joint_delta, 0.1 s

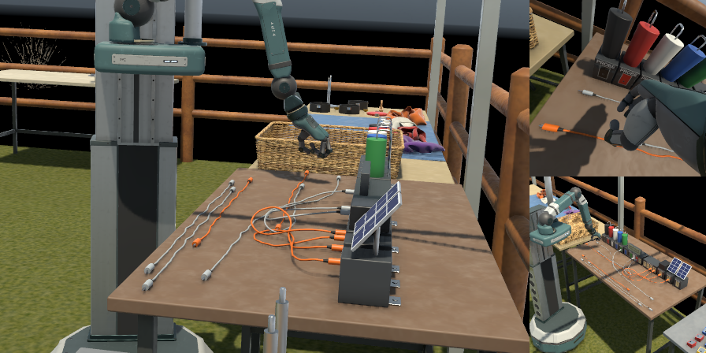R joints -83 62 104 -16 33, 91 539 81, -33 0 -94, 53 83 -18, 10, tips 17 29 106, 17 65 107, 6 43 74. Torso joints 839. Base. Camera 2331 81 498, -97 14 -21, 13 99 4

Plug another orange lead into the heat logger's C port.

R444508510444417499t499500500i500500500m500500500 B500500500
